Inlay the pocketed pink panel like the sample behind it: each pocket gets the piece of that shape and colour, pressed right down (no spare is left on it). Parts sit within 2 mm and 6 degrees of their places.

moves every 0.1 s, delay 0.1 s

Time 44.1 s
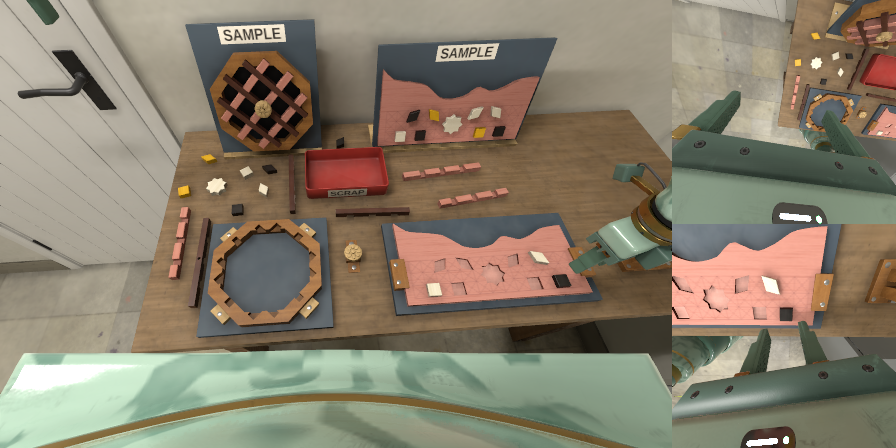C560 R606621299500600499595501530038e636538243 L395551350501600499600499500110e379513278 E500560

B503484418
B503483417
B504483417
B504484420
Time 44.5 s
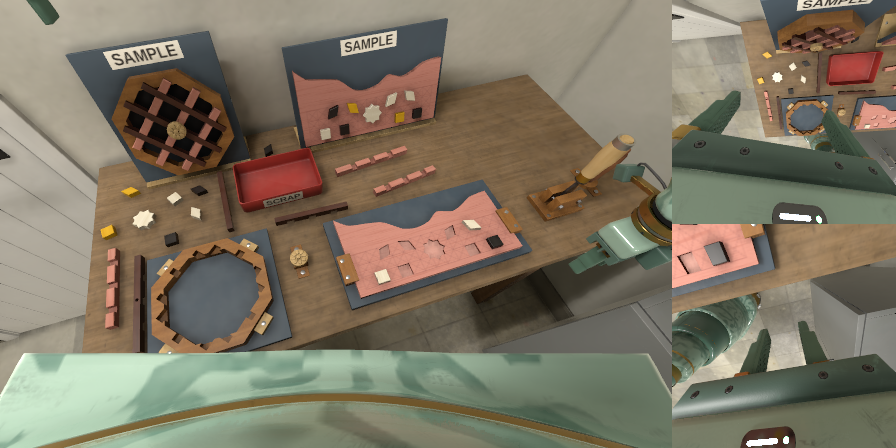C560 R606621299500600499595501530038e636538243 L395551350501600499600499500110e379513278 E500560

B503485423
B503486428
B503487434
B503488441
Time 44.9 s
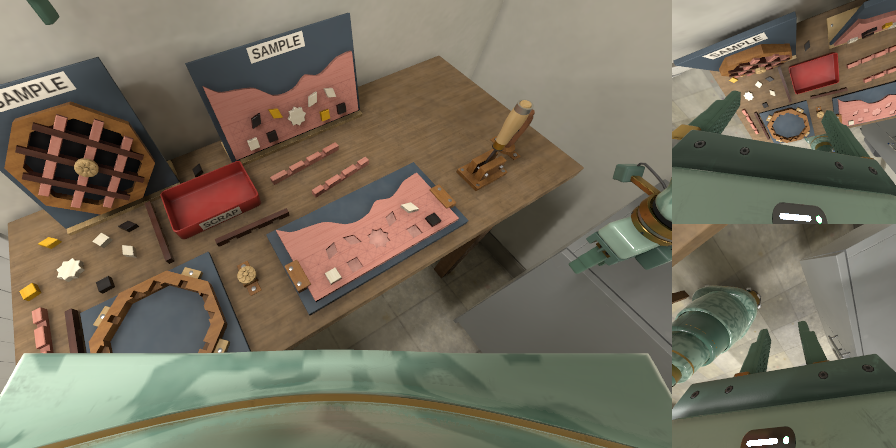C560 R606621299499600499595501530038e636538242 L395551350501600499600499500110e379513279 E500560

B502490450
B502492459
B501494470
B501496480
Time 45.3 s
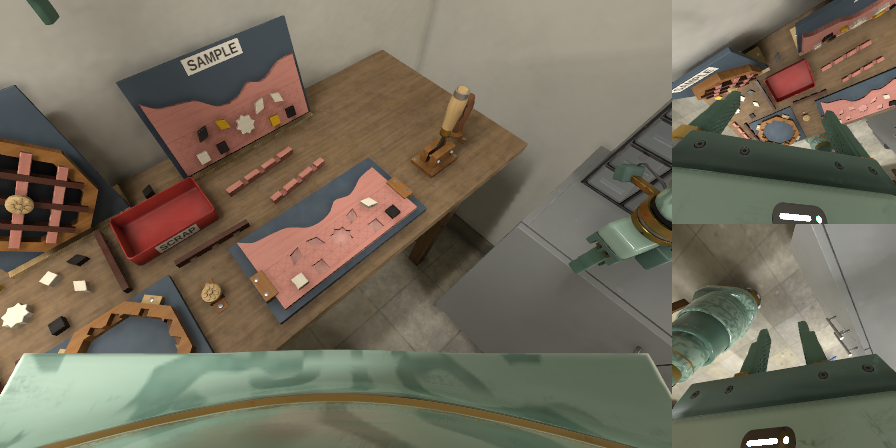C560 R606621299499600499595501530038e636538241 L395550350500600499600500500110e380513280 E500560

hold
hold
hold
hold
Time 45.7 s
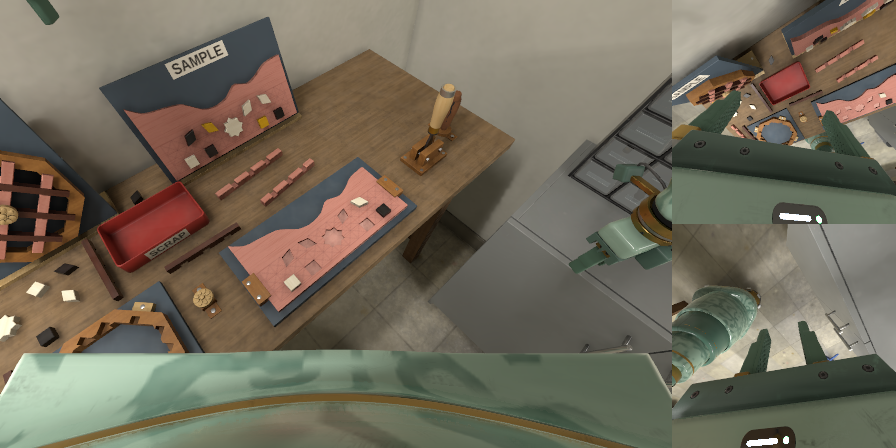C560 R606621299499600499595501530038e637538239 L395551350501600499600499500110e381513282 E500560

hold
hold
hold
hold
L494508491500500500497
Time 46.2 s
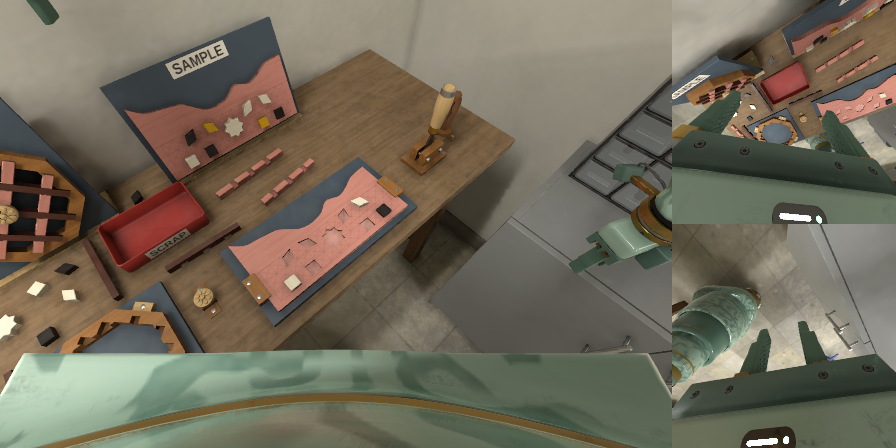C560 R606621299500600499595501530038e637538239 L395551350501600499600499500110e381513282 E500560

L488518482500501500487
L481528474
L478534469500501500490
L477536466500502500500
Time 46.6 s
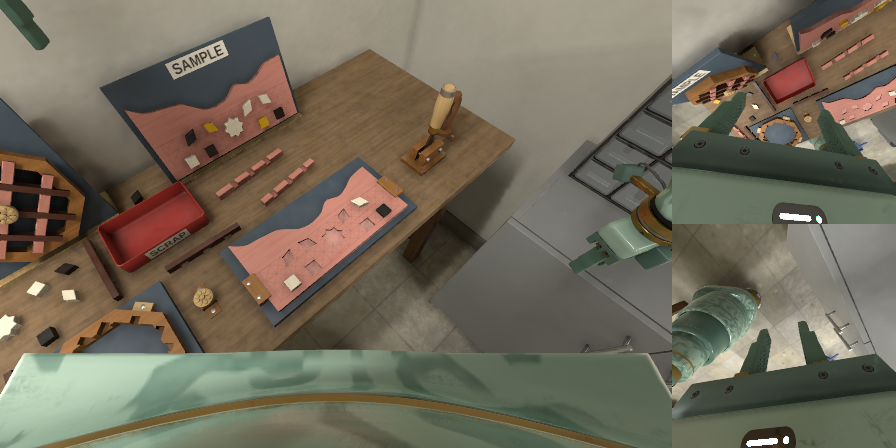C560 R606621299499600499595501530038e637538239 L391557344500600499600500499097e375517275 E500560

L477536466500502500490
L476535466500502500500
L476536466500502500490
L477536466500502500500
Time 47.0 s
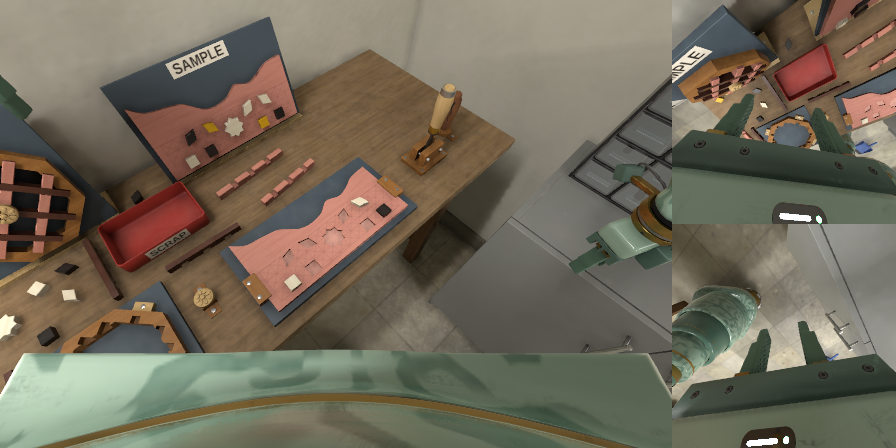C560 R606621299499600499595501530038e637538239 L381572330500600500600500497077e365527260 E500560

L477536466500502500491
L477536466
L476536467499502500500
L476536467
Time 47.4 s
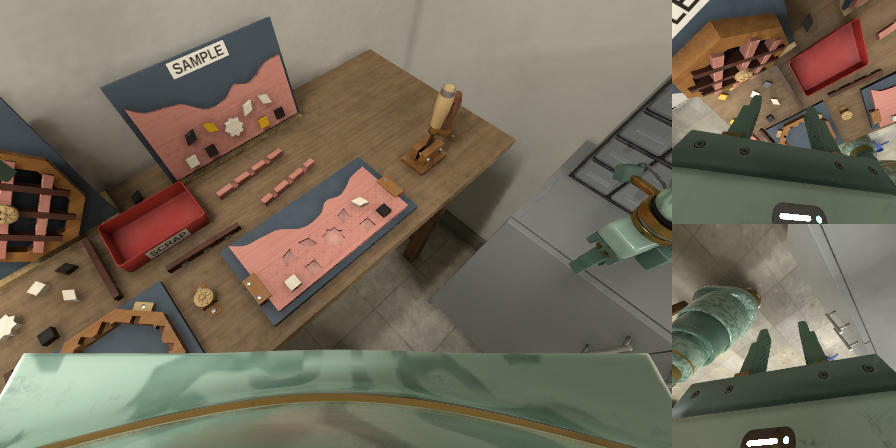C560 R606621299499600499595501530038e637538239 L371588315500600500600500494058e361534244 E500560

L477536467500502500500
L477537466
L477536466500502500500e502507470
L476536466500502500500e503508472
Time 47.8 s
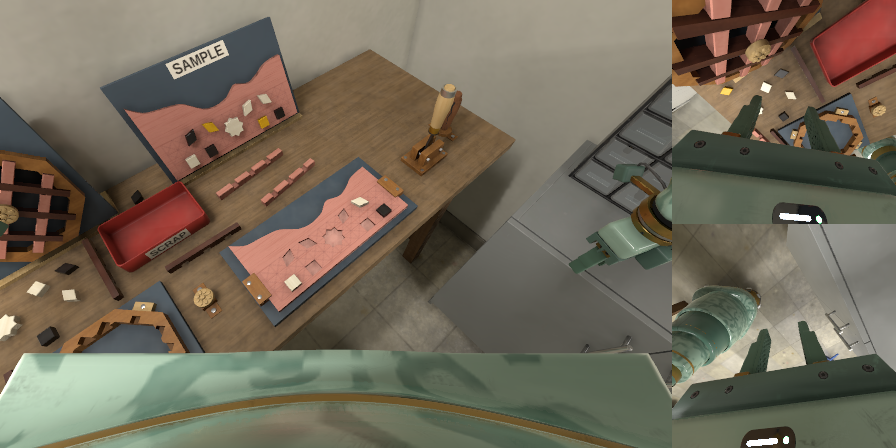C560 R606621299499600499595501530038e637538239 L362603302500600500600500492058e360537231 E500560

L476536467e504508476
L477536467500501500500
L478536468500502500500
L480537470500502500500
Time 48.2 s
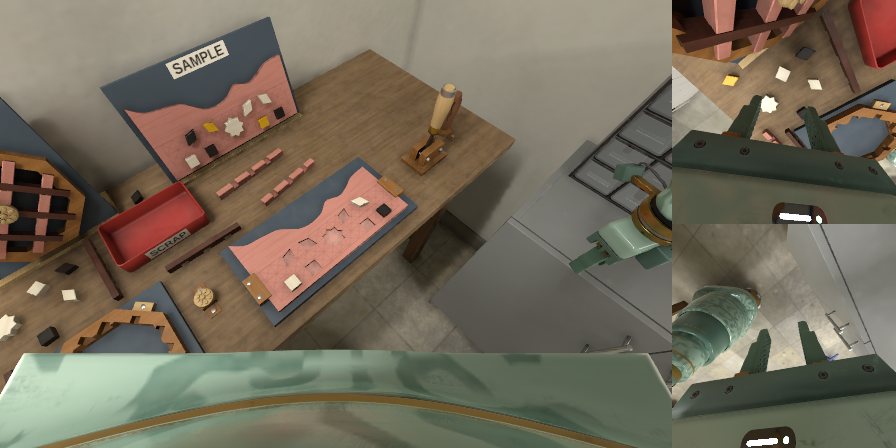C560 R606621299500600499595501530038e637538239 L352619288500600500599500490058e361540220 E500560

L483535476501502501500
L489530485
L494524492
L498514497
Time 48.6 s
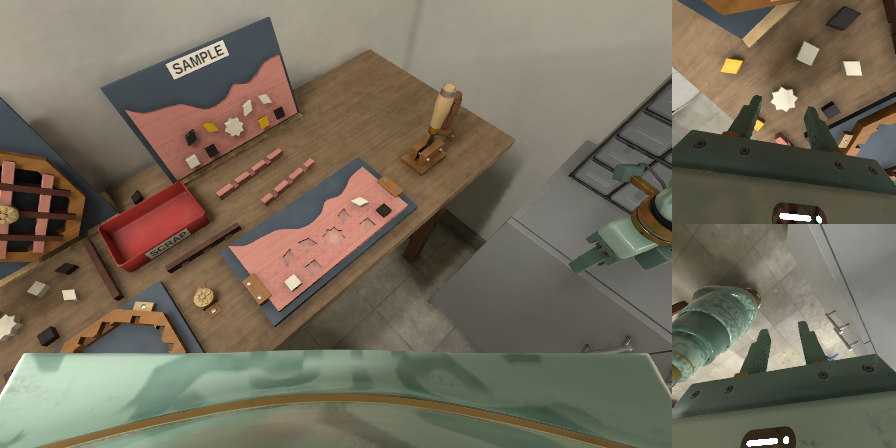C560 R606621299500600499595501530038e637538239 L345633277500600500599500487058e362541218 E500560

hold
hold
hold
hold
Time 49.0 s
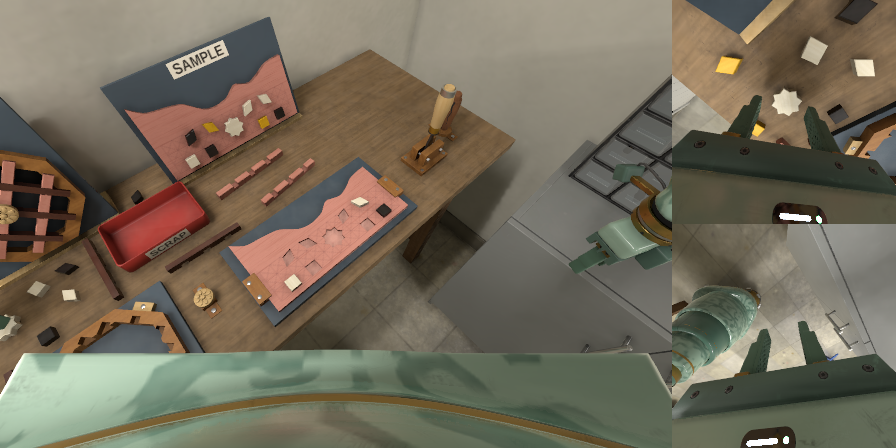C560 R606621299500600499595501530038e637538239 L344637277500600500599500487058e361541220 E500560

L503506498499500499500e498496507
L505512495e498494510
L504515496e498496511
L502513499e499499510
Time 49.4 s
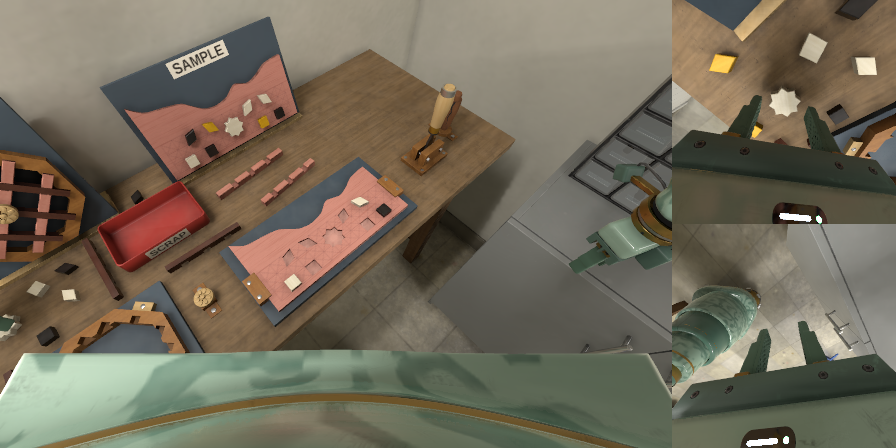C560 R606621299500600499595501530038e637538239 L345639276500600499599499487058e361540222 E500560

L500511499e498499511
L500507500
L500504499
hold
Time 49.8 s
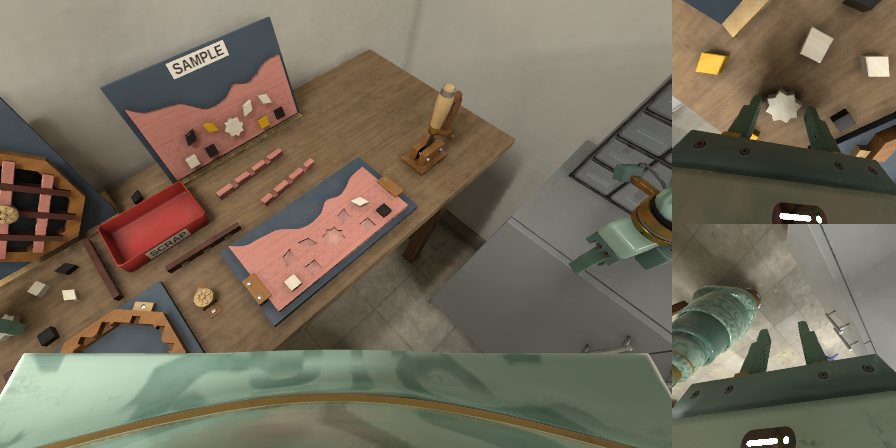C560 R606621299500600499595501530038e637538239 L346644275500600499599500487058e361539226 E500560

hold
hold
L500500500500500500460
L500500500500500500460
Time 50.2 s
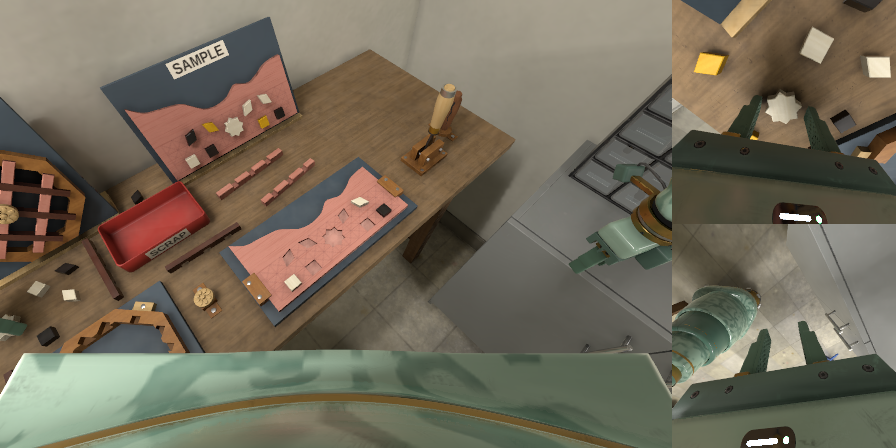C560 R606621299500600499595501530038e637538239 L346645275500600500599500487057e360539226 E500560

L500500500500500500460
L500500500500500500490
L500500500500500500490
L500500500500500500490
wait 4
L501487500
L504473501e501493482
Re500499501 L516465504500501500500e502490480
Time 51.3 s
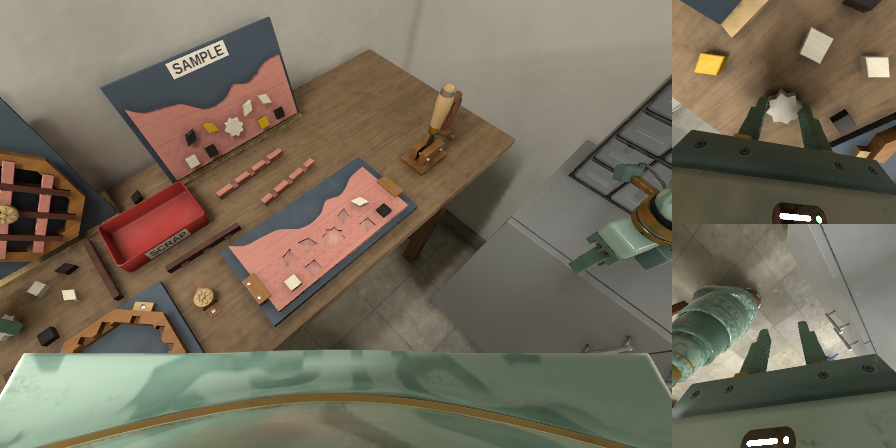C560 R606621299500600499595501530038e637538239 L346643275500600499599500487044e361539225 E500560

L530466508500503500500
L542476512500503500500
L549488515500503500500
L553496516500503499500
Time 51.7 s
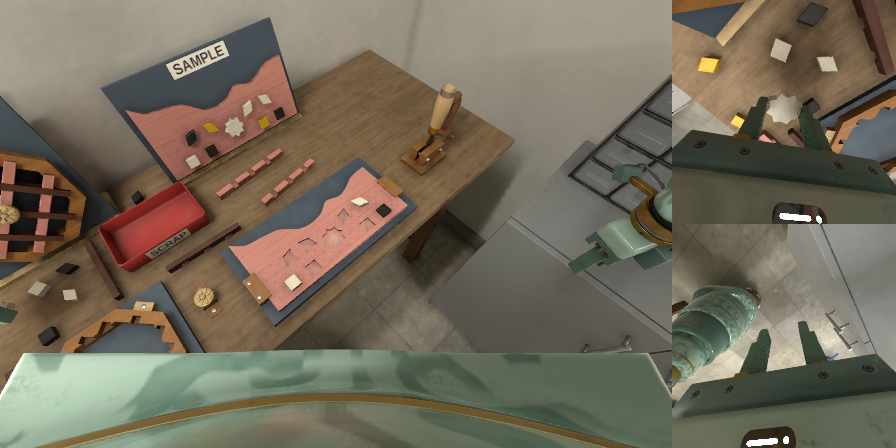C560 R606621299500600499595501530038e637538240 L356630279500600500599500484044e361536219 E500560

L554499516500504499500
L554500516500504499500
L554500515500503500500
L553499515500503500500
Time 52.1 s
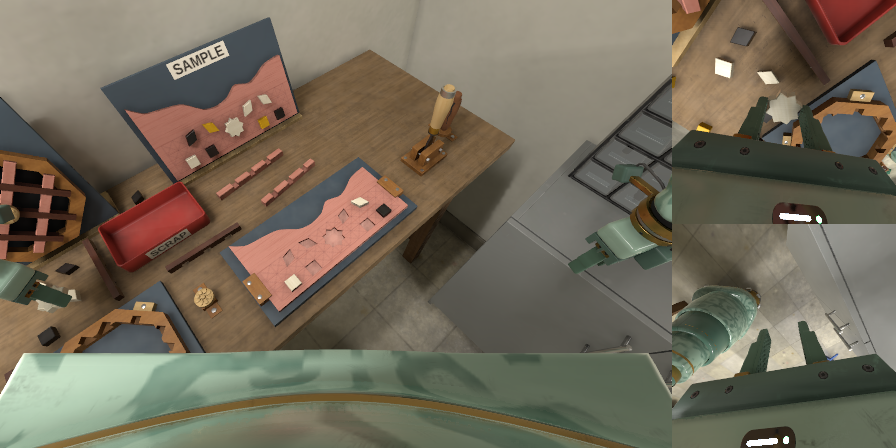C560 R606621299500600499595501530038e637538239 L379629285500600500598500479044e360536227 E500560

L553499515500503499500
L554500515500503499500
L553500516500503500500
L553499515500503500500e511509550
